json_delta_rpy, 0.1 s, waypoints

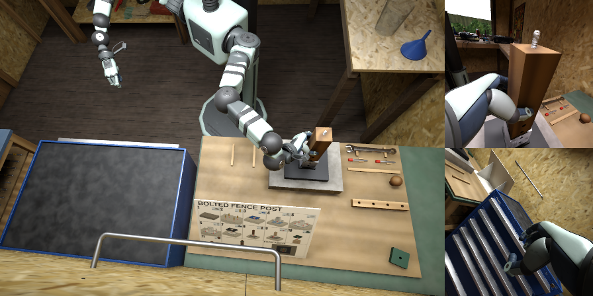R 518 -144 228, 17 29 -94, 46 82 34, 20, tips 14 17 90, 14 62 92, 5 36 62, -8 34 56. L 195 672 270, -52 65 -56, 78 62 -1, 44, tips 12 -14 104, 16 -71 107, 3 -71 105, -10 -71 102. Base. Camera 630 743 1136, -21 -33 -92, -71 70 -9

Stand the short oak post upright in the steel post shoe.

{"right": {"position": {"x": -0.2, "y": -0.3, "z": 0.3}, "rotation": {"roll": -0.2, "pitch": 0.0, "yaw": 0.0}, "thumb": {"thumb_x": 0.0, "thumb_y": -0.3, "thumb_z": 0.0}, "index": {"index_x": 0.0, "index_y": 0.1, "index_z": 0.0}, "middle": {"middle_x": 0.0, "middle_y": 0.4, "middle_z": -0.4}, "ring": {"ring_x": 0.0, "ring_y": 0.2, "ring_z": -0.5}}, "left": {"position": {"x": 0.0, "y": 0.0, "z": -15.0}, "rotation": {"roll": 0.2, "pitch": -0.1, "yaw": -0.5}, "grip": 0.36, "thumb": {"thumb_x": 2.8, "thumb_y": -39.0, "thumb_z": -15.0}, "index": {"index_x": 0.8, "index_y": 14.6, "index_z": -0.9}, "middle": {"middle_x": 0.5, "middle_y": 20.3, "middle_z": -5.2}, "ring": {"ring_x": 0.0, "ring_y": 5.7, "ring_z": 0.1}}, "base": {"forward": -0.1, "left": -1.0, "turn_left": 0.0}}
